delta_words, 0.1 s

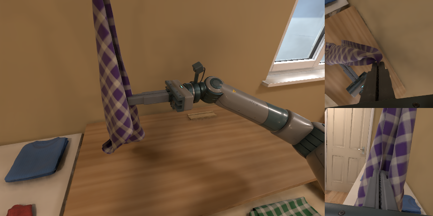R -89 211 385, -97 0 -26, -26 0 97, 2. L -102 -92 400, 0 82 58, 18 -57 80, 2. Base. Head -6 32. Camera 1400, 0 53 85, 100 0 0

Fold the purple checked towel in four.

R right 18 up 4 away 5 close 2 L right 0 tipaway 0 close 2 B500500500 E500501
